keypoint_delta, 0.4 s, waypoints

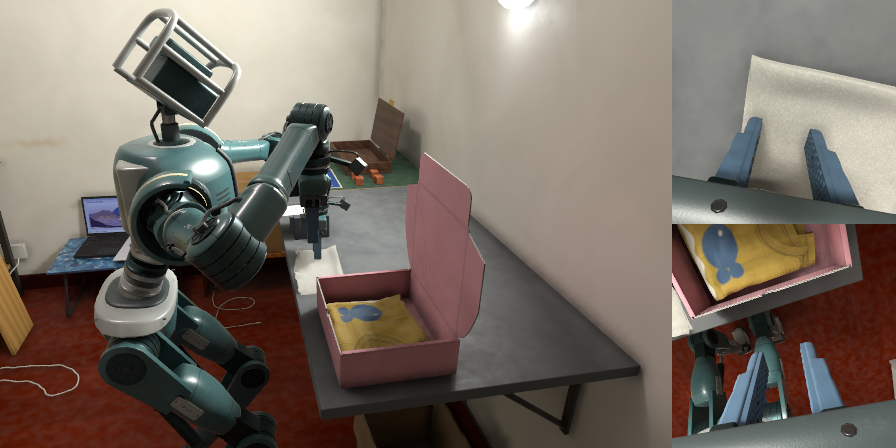R -44 396 869, -1 100 0, 10 0 -99, 30. L -54 653 1301, 0 100 0, 11 0 -99, 38. Base. Camera 666, 0 40 92, 100 0 0

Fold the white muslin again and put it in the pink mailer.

R500500500 L500503498499500510501500490
